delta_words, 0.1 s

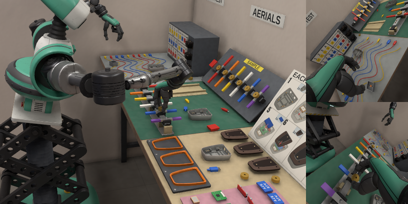R 56 597 1227, -1 100 0, -47 0 88, 17, tips 15 32 124, 24 64 125, 7 65 125, -10 41 58, -21 40 53. L -212 497 1901, 0 100 0, -99 0 16, 50, tips 15 -14 125, 24 -79 125, 7 -80 125, -10 -40 66, -21 -39 59. Base. Camera 670, 1 42 91, 100 -4 0

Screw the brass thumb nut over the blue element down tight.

R left 1 cw 28 close 15t502517495i499492498m500490497r499501499l500500499 L right 0 tipaway 0 close 1t500501500m500500500r500500500l500500500 B500500500
